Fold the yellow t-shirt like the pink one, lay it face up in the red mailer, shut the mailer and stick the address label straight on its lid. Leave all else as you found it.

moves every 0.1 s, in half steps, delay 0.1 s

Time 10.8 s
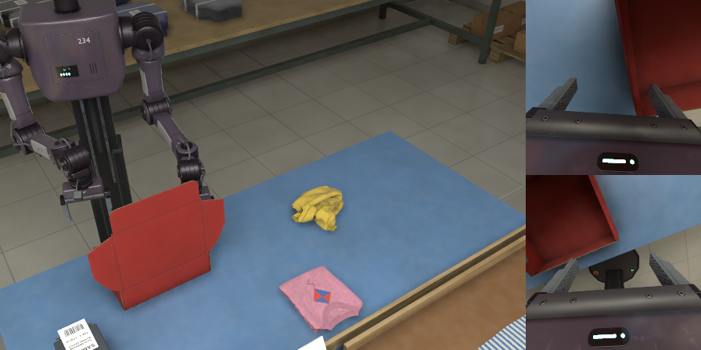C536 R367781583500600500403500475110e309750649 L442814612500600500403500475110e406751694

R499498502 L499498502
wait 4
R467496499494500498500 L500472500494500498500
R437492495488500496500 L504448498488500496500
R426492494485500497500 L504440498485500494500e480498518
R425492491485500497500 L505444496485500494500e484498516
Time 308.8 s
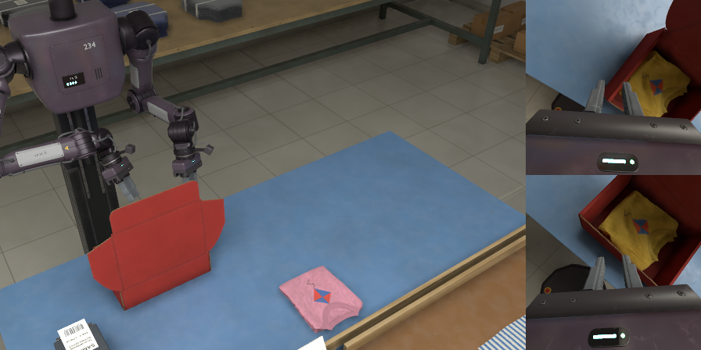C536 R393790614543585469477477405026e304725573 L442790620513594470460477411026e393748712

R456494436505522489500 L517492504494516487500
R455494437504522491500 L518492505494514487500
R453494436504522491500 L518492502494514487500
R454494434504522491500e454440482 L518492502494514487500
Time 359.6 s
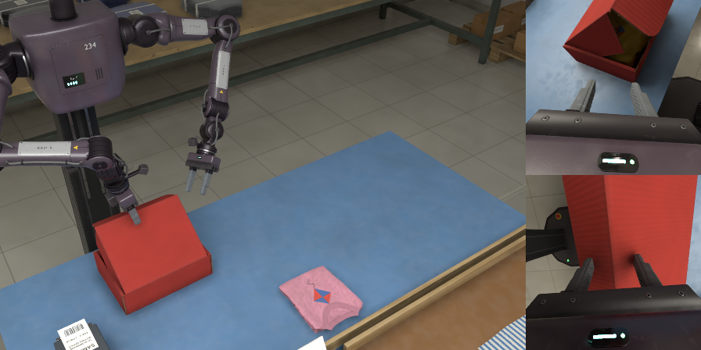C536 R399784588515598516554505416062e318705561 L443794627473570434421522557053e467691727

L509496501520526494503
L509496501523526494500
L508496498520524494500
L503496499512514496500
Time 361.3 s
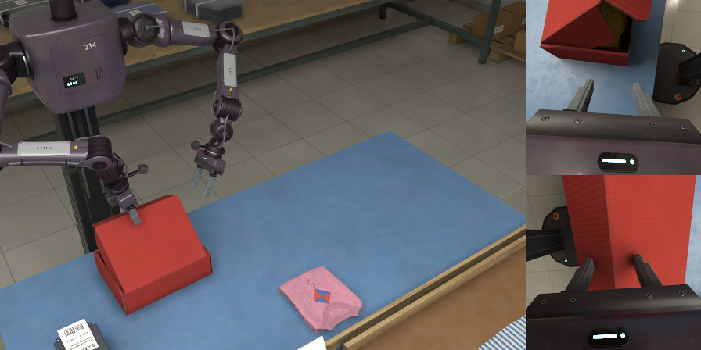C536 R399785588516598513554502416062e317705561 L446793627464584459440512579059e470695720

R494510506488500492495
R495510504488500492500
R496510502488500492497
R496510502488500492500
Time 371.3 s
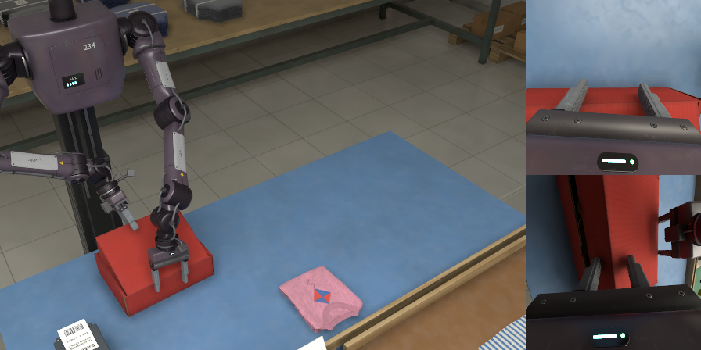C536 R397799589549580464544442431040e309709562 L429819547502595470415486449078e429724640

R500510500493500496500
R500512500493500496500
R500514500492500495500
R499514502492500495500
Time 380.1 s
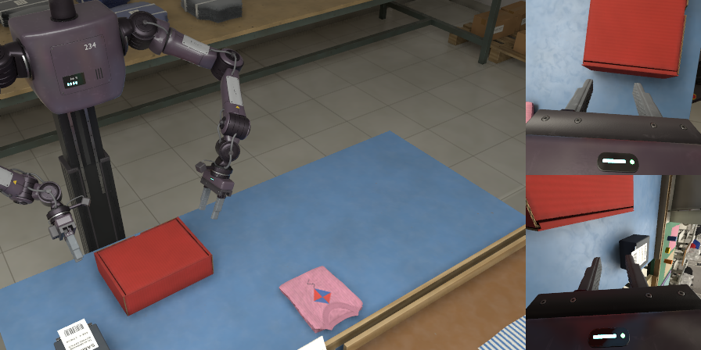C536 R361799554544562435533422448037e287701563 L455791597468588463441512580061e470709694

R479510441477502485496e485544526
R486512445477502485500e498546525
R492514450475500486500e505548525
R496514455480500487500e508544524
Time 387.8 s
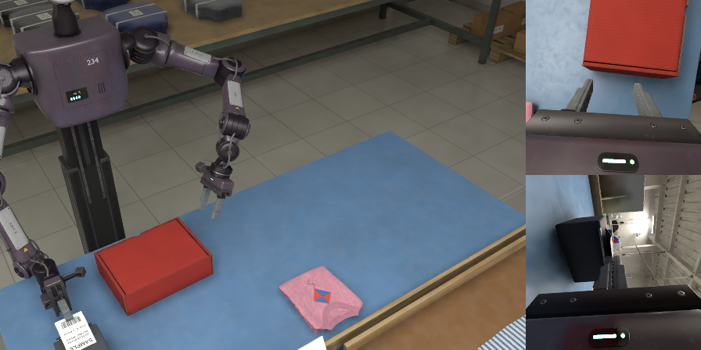C536 R364811510554500416500400500000e299744580 L455791597468588463441512580061e472717695

R499498502
R498494503
R493480510
R492466516
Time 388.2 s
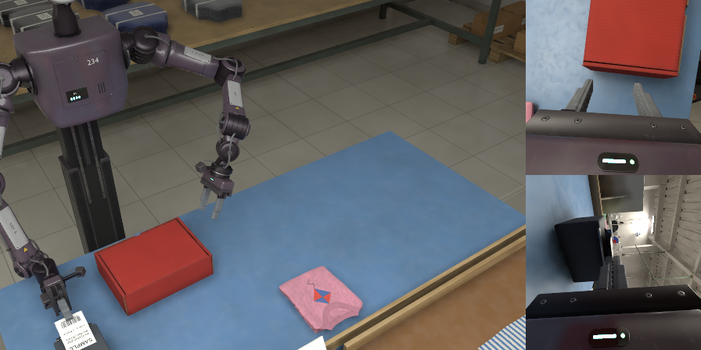C536 R364810510554500416500400500000e298744580 L455791597468588463441512580061e472717695

R493462522
R496464524e467484493
R499466528e466490501
R501468532e469492504
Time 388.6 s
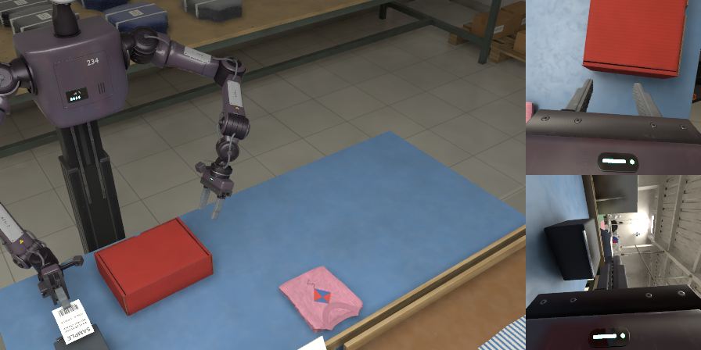C536 R363803514554501416500400499000e291739577 L455791597468588463441512580061e472717695

R506468535e475496505
R508472539e480500509
R513474542e482504512
R515478543e487508513
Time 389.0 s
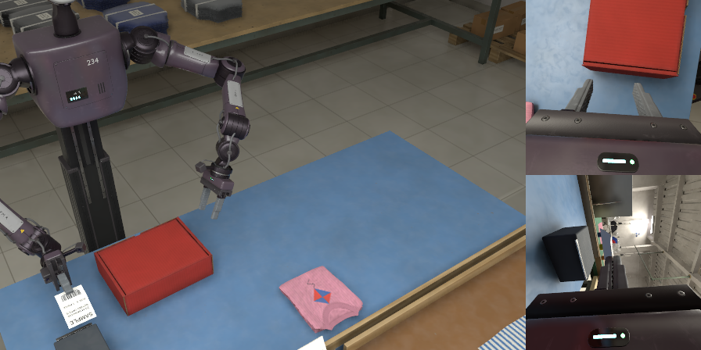C536 R365796522554500416500400500000e285737578 L455791597468588463441512580061e472717695

R509486527e495506508
R503494509
hold
hold
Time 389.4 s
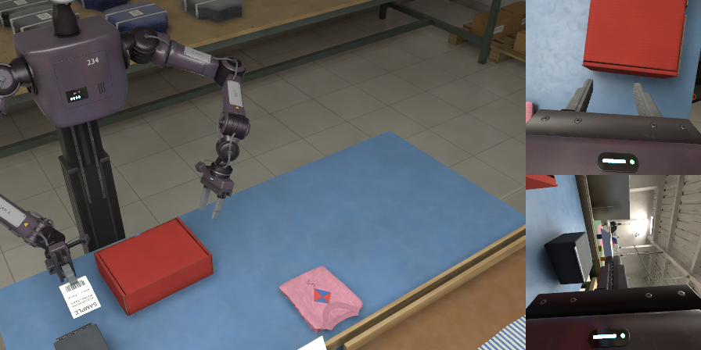C536 R367794527554500416500400500000e282738580 L455791597468588463441512580061e472717695

hold
hold
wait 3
R513494528e497512512
R528490552503500502500e494520524
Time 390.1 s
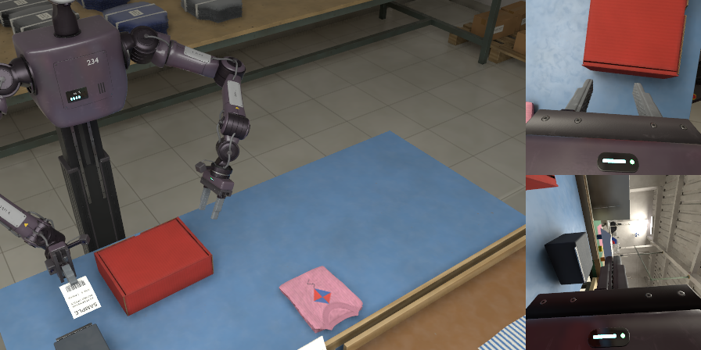C536 R367794527554500416500400500000e283738580 L455791597468588463441512580061e472717695

R534490558e493524529
R533490555503498502500e495526533
R533492555503498502500e498528537
R534494553503498502500e504530538
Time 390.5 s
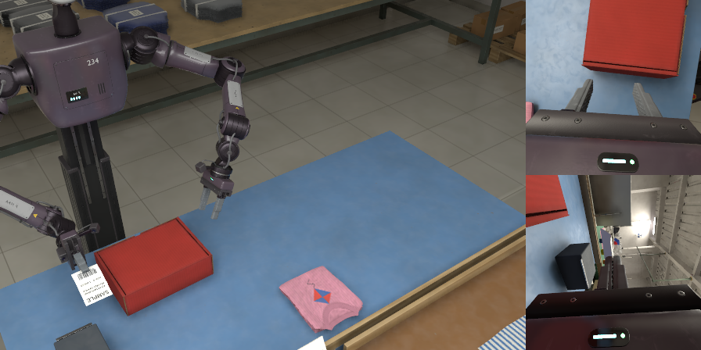C536 R374792538555503416502400497000e281743586 L455791597468588463441512580061e472717695

R534496553503498502500e506532542
R534496551503500502500e508532546
R535498552503500502500e512532548
R535500552504498501500e518528543
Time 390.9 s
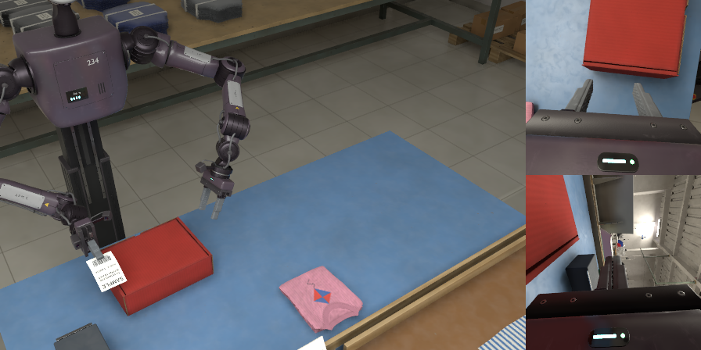C536 R382791550555507417504400494000e282750596 L455791597468588463441512580061e472717695

R535500549504498501500
R536502547505500503500e526524534
R536506547505500503500e526526541
R536508547505498503500e528522537
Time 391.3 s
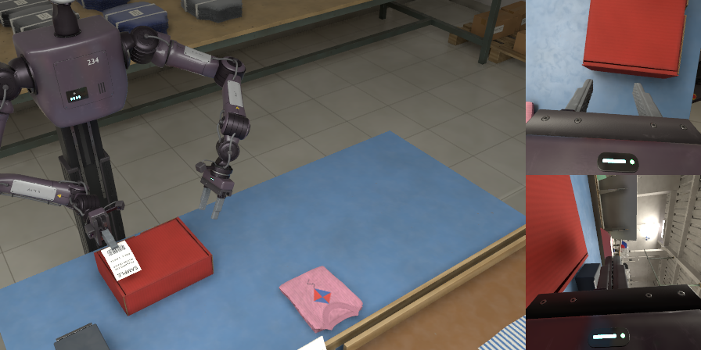C536 R390792561555511417505401491000e286756604 L455791597468588463441512580061e472717695

R535510545505500503500e534518529
R535514545505500503500
R537516546505498503500
R538516544505498503500
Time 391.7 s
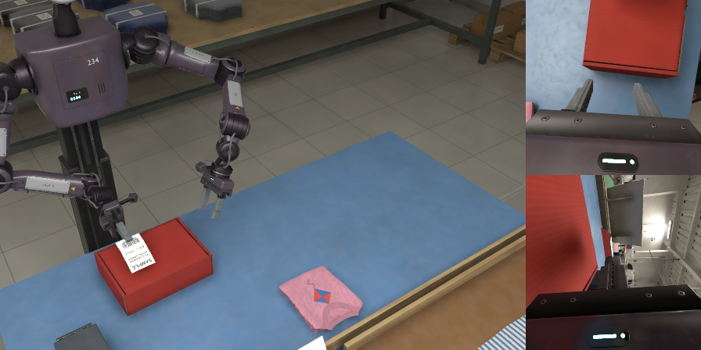C536 R399794571555515418508401487000e293760612 L455791597468588463441512580061e472717695

R536516543505500503500
R533516541505500503500
R520510525
R505504508502500501500
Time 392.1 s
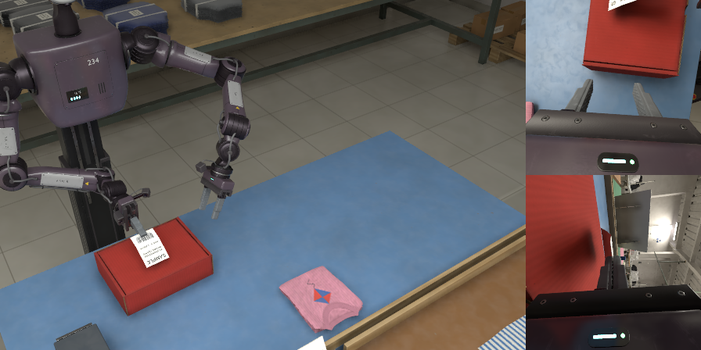C536 R408798580555520419511402483000e301763619 L455791597468588463441512580061e472717695

hold
R496498499
hold
R497498501
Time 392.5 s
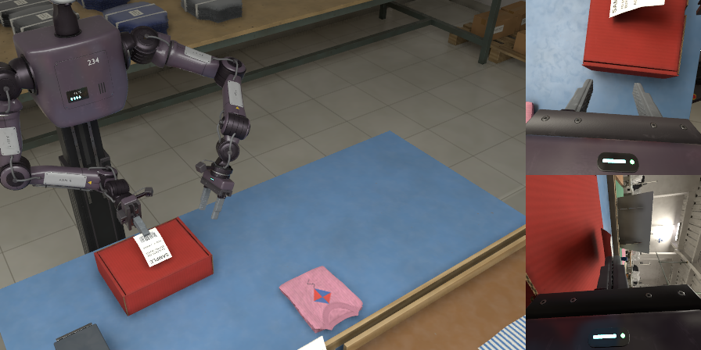C536 R409799581555521419511402483000e302763620 L455791597468588463441512580061e472717695

hold
R497498498
hold
hold
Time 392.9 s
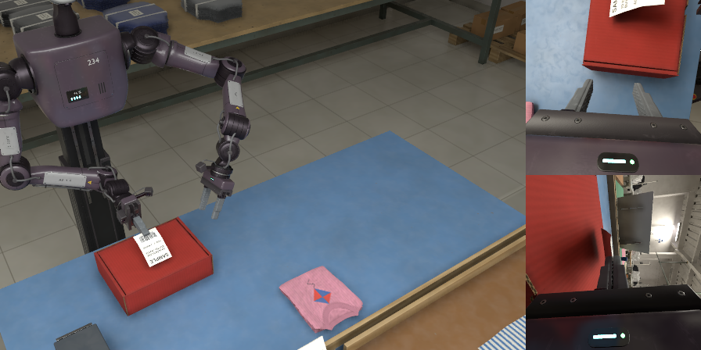C536 R409799581555521419512402483000e302763619 L455791597468587463441512580061e472717695

hold
R497502501 L489502495502500497495
R497506501 L482504491507500493500
R497508501 L475506486510500492500
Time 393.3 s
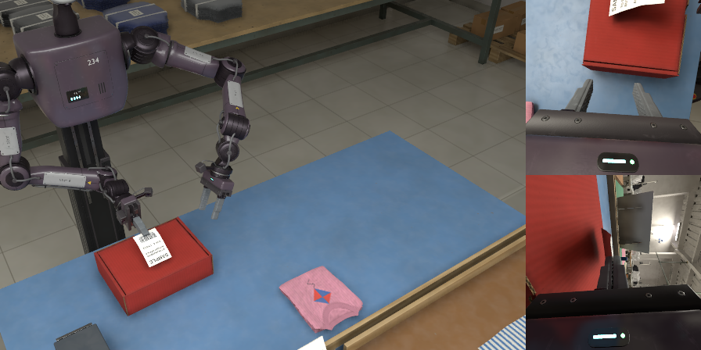C536 R408799581555521419511402483000e302763619 L455792597469588464441512580061e472717694

R497510501 L472506484509500494500
R497510501 L470506483507500493500
R496508502 L469506482508502491496
R496510502503500502500 L463508480511502490500
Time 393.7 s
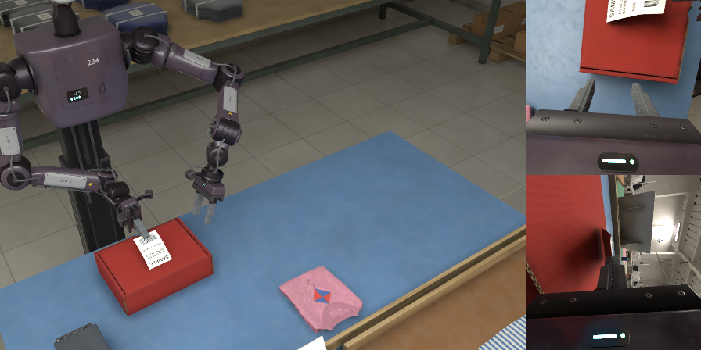C536 R408801581555521419511402483000e303763620 L449793593474592470441510580056e471719687

R495512504508500505500 L460508474511500490496
R495512504510500507500 L455510471511500490500
R494512506510500507500 L453508469511500490496
R494510506510500507500 L451510473513500492500e480490425
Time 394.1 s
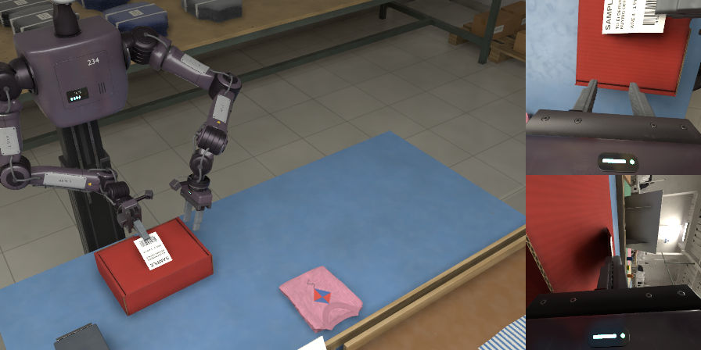C536 R408804581554527420515404478000e302763620 L441796587480595478443507582048e468722675

R494510506510500507500 L452508471511500490496e481474423
R495510504508500505500 L455508473508500491500e478476428
R496508502507500504500 L458510477507500493496e476482439
R498508503505500503500 L459510478506502494500e471490443
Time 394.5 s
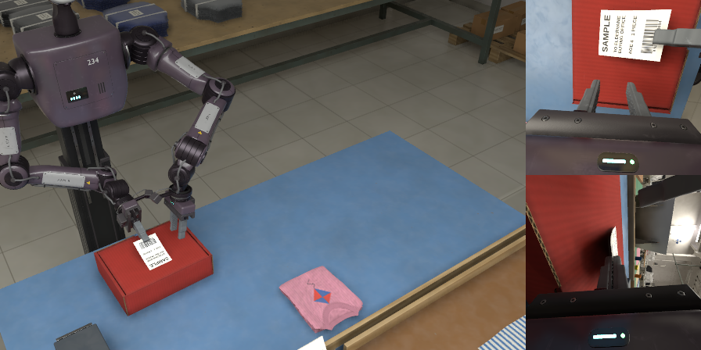C536 R407807582553535422519406471000e301763620 L431798581487598486443504582040e464718659

R498508503505500503500 L460508477506502494496e467492445
R498508503507500504500 L461508479506500494500e466492449
R496506502507500504500 L461508479506500494496e463490450
R496506502505500503500 L463510480508500495500e457492448
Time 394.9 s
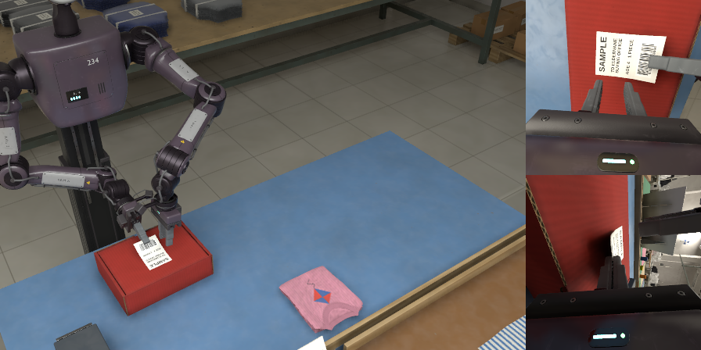C536 R407809583551540424522408467000e301763621 L422801576491599491444502583032e457716648

R499506502505500503500 L466508483506500494500e460490455
L479504491e477492473
R499498502 L494500498
hold
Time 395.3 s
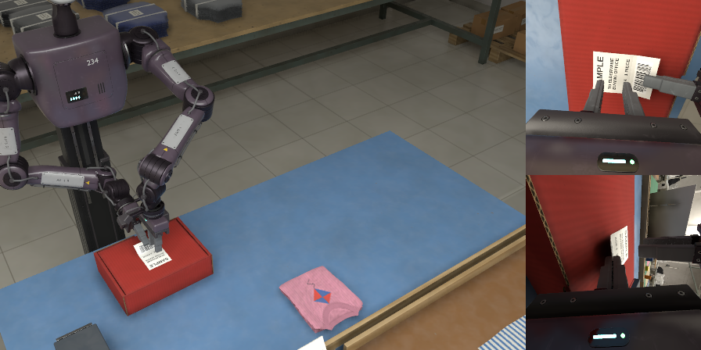C536 R407810583551544426524410463000e301763620 L416803572495600495444501583028e450714639

hold
hold
hold
hold
R501498503 L499500504
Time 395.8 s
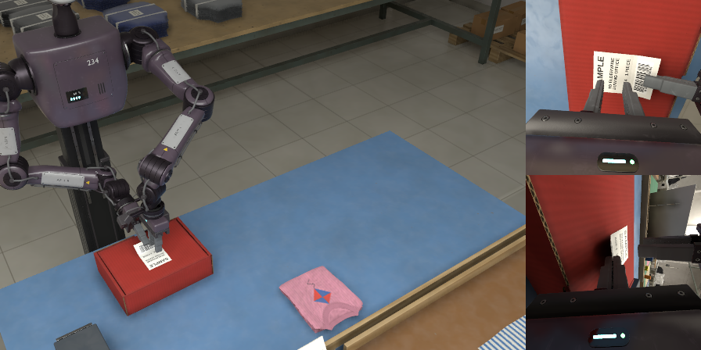C536 R407810583551544426524410464000e301763620 L416803572494600495444501583028e450714639

hold
L501498503
hold
hold
L499518494501500498500
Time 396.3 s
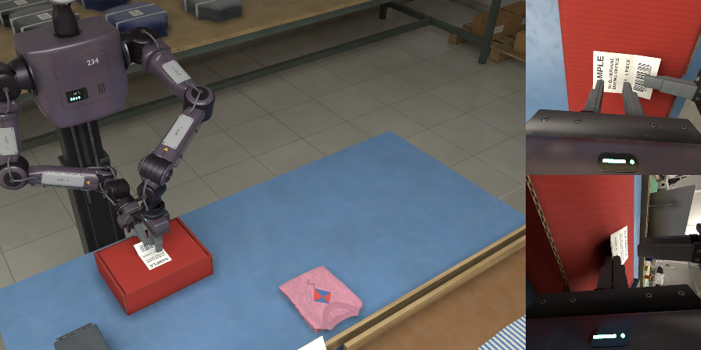C536 R407810583550544426524410464000e301763620 L416803572494600495444501583028e450714639

L499536487502500497497
R499500502 L498536489502500497500
L497528493502500497500
L498520499
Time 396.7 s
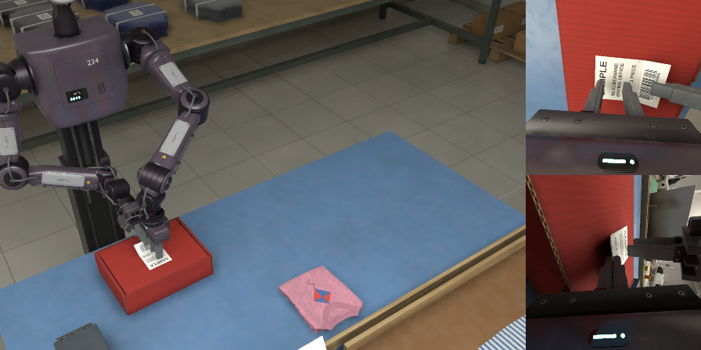C536 R407810583550544426524410464000e301763621 L416809570496600497444501583028e446716636

L499512502
L501508503
L501508503
L499508502
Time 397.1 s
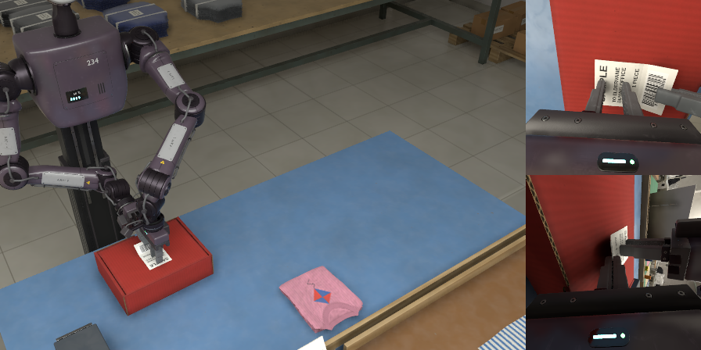C536 R407810583551544426524410464000e301763621 L416812569497600497444500583025e444718635

L499508502
L499510502
hold
L499512502
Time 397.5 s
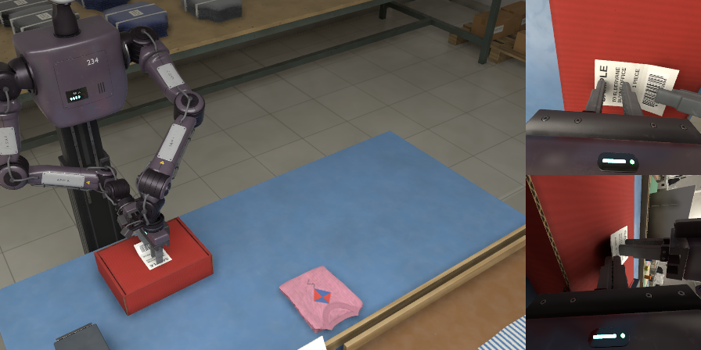C536 R407810583551544426524410464000e301763620 L416813569497600497444501583025e443718635

L499512502500500500500
hold
hold
R500498500500500500506 L499510502
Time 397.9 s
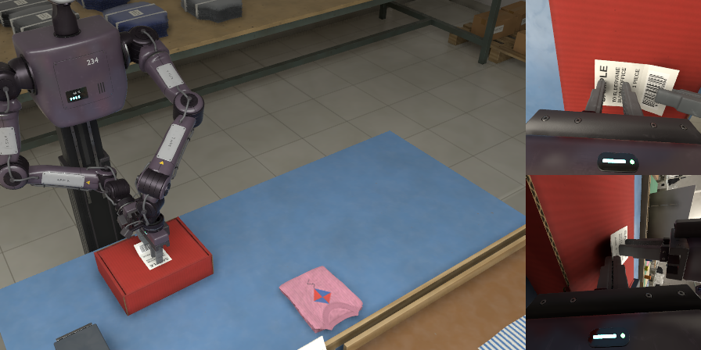C536 R407810583551544426524410464000e301763620 L416813569497600498444500583025e443718635

R501496498500500500508
R502494497 L499508502
R501496498500500500506
R501496498 L499506502
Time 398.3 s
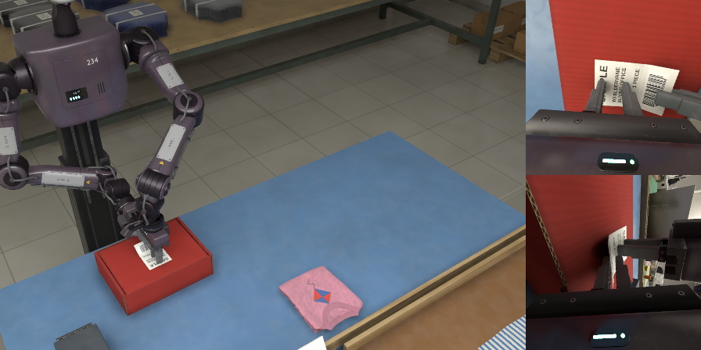C536 R407809582551544426524410464012e301763620 L416813569497600498444500583025e443718635

R501494498500500500504
R498494499
R497494501
R497494505
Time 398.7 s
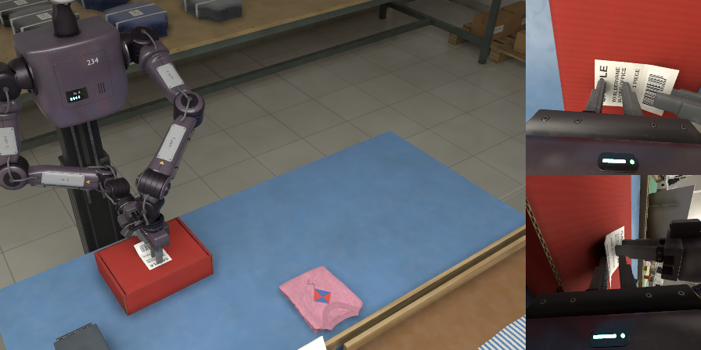C536 R407809582551544426524410464015e301763620 L416813569497600498444500583025e443718635

R495494508
R492492512e494498494
R489492517500500500503
R486490517
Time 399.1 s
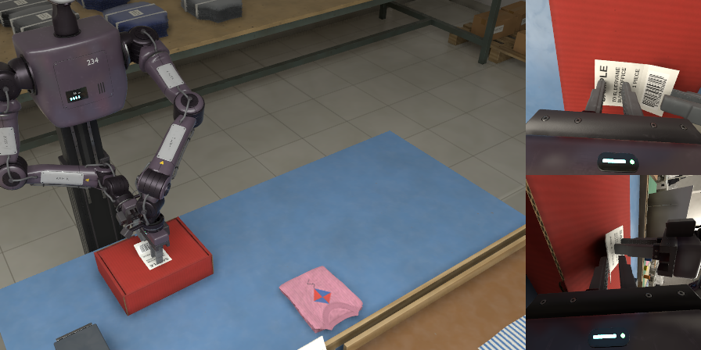C536 R406807584551544426524410463015e300763620 L416813569497600498444500583025e443718635

R485490519
R488490518
R488488514500500500504
R483488508
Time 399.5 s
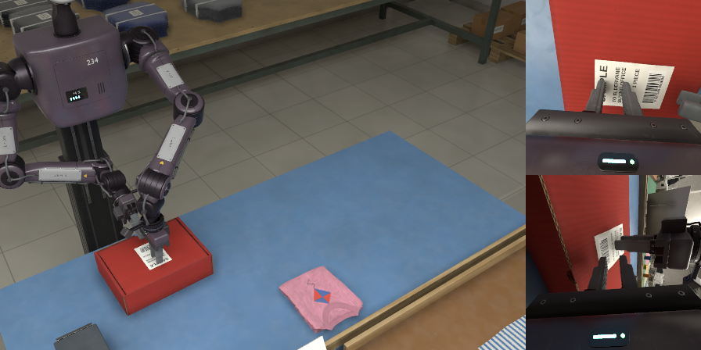C536 R404805588551544426524410463023e298763621 L416813569497600498444500583025e443718635

R474488500500500500504
R460486488
R447482479498500499504
R439482472
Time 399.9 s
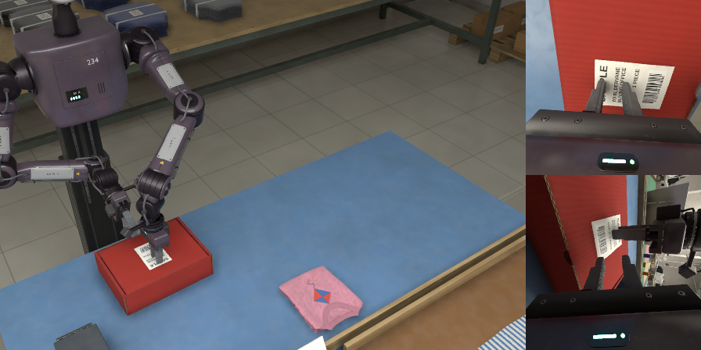C536 R396802587551544426525410463031e292762620 L416813569497600498444500583025e443718635

R440484471
R463490480
R487496494
R499498502500500500500
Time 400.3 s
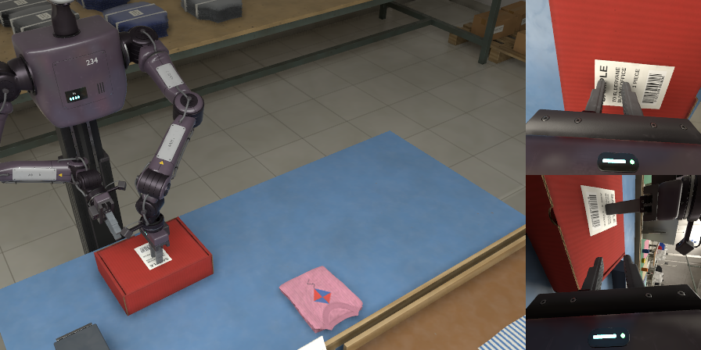C536 R386799582551544426524410464030e281757615 L416813569498600498444500583025e443718635

hold
R498500499500500500505 L499504502
R480496487 L497498505
R460490477500500500510e466476471 L495490508
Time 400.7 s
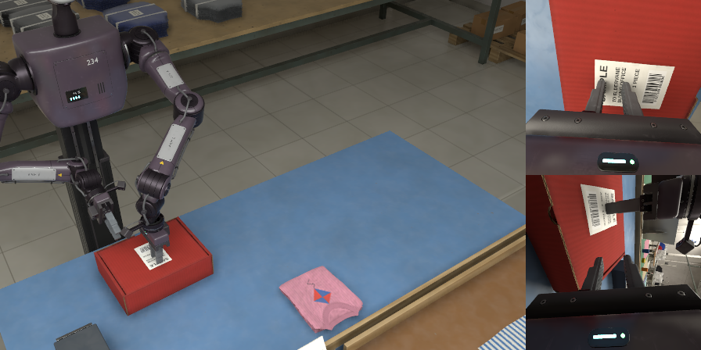C536 R386799581551544426524410464030e280757614 L416813569497600498444501583025e443718635

R451488473 L491486513
R451486473500500500506 L490486515
R452488471503502502500 L487490520
R450490470507502504507 L485494526
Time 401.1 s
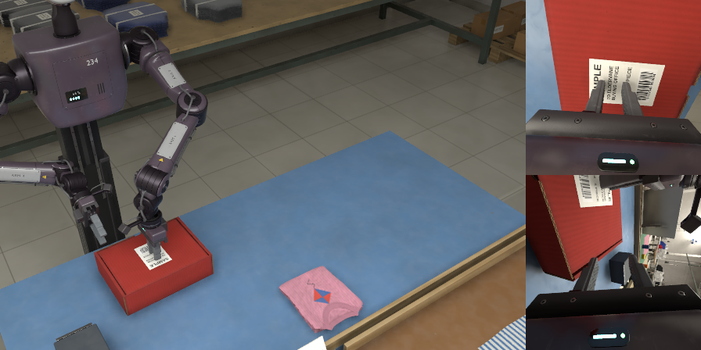C536 R375797575551544426524410463046e271750608 L414810572497600497444501583025e445717637

R450492470508502505500 L482496531
R451492468508502505507 L480498530
R456490469508502505500 L484500528
R460490474507502507505 L487500523
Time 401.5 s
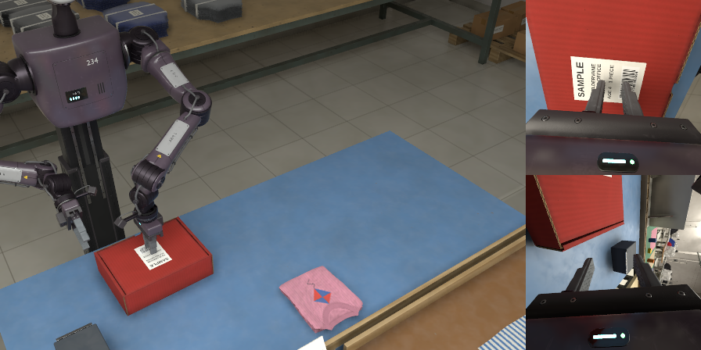C536 R364795567548551428527414457060e262740602 L410810578497600497444501583025e448719639

R466492478506502506500 L492500516
R471492479505502503505 L496500509
R474492481505500503500 L498504506
R475492484505500503505 L498506506
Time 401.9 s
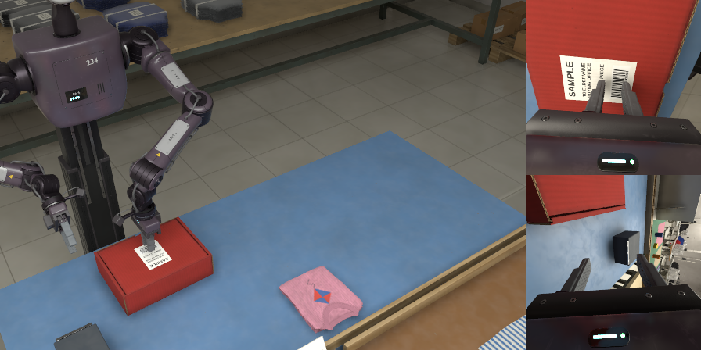C536 R357793562545556431530417452070e256731597 L409810580497600497444501583025e449719641

R477494485505500503500 L498508506
R480494487505500503505 L498510506
R483494489503500502500 L499510504
R487494491503500502500 L501510503
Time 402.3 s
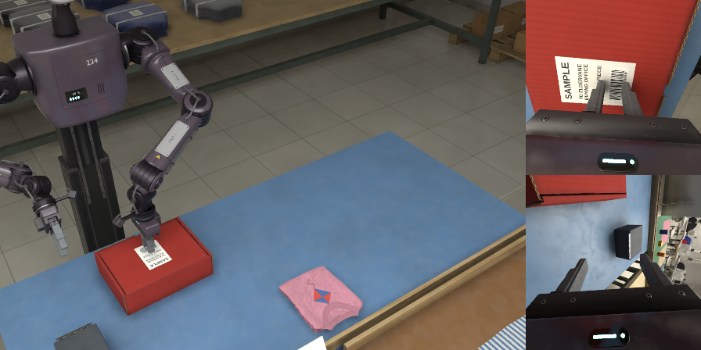C536 R352792558543560433532420449080e252721593 L408812581497600498444500583025e449720641

L501506503
hold
hold
hold
hold
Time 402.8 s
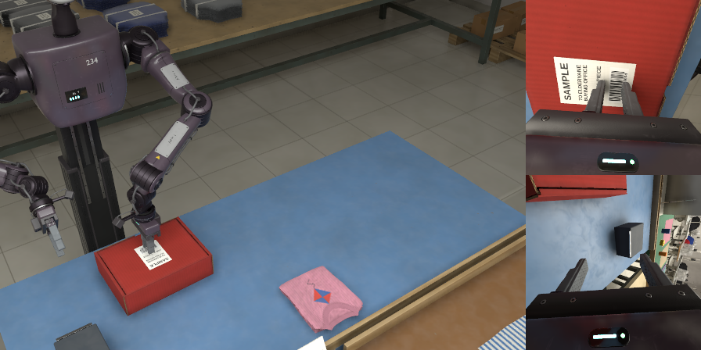C536 R350792557543561434533421448080e251717592 L408813581498600497444501583025e448721641

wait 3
L497492501
L491480496
L480480490
L474490488
L481496492
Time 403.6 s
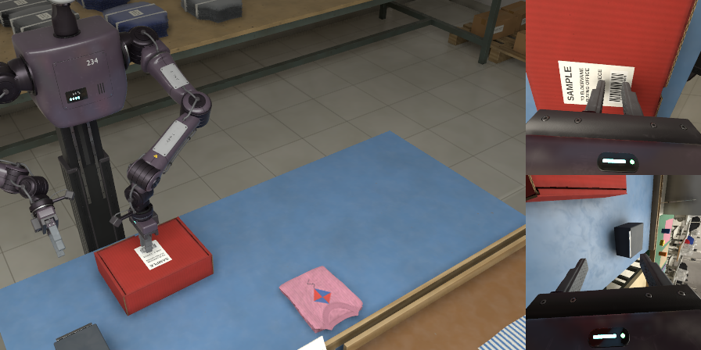C536 R351792556543561434533421448080e251717592 L406810579497600497444500583025e447720640

R502498504 L491500499
L499506502
L501510503
L501514503
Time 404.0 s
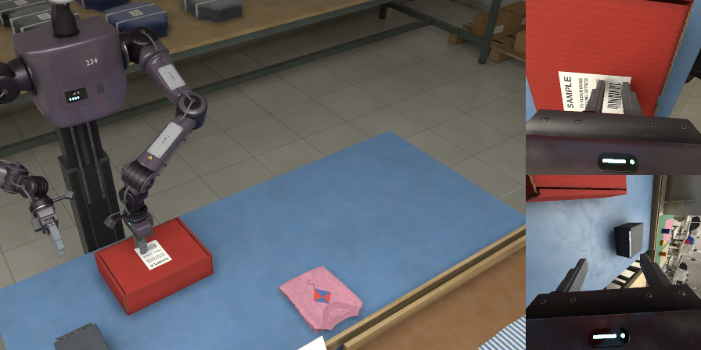C536 R351792557543561434533421448080e251718592 L403811578497600498444500583025e445720638

L499516502
L499510502
hold
hold
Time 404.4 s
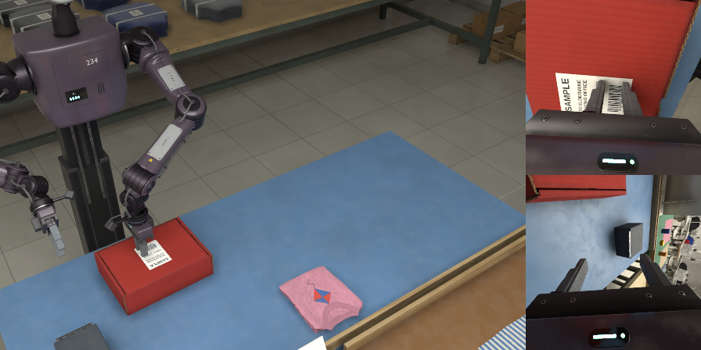C536 R351791557543561434533421448080e251718592 L403813578497600497444501583025e444721638

hold
L504492493
L515480481
L531480456
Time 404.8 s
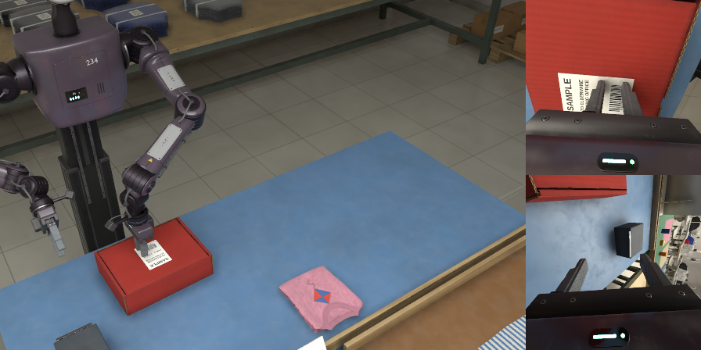C536 R351792557543561434533421448080e251718592 L404812576498600498444501583025e444721637

L540488442
L532494459
L514500485
L507504497
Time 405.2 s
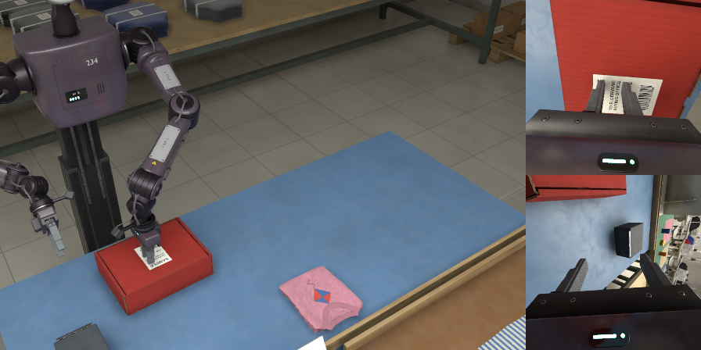C536 R351792556543561434533421448080e251718592 L411810566497600498444500583025e440717633

L503508499
L502512501
L501514503
L501510503
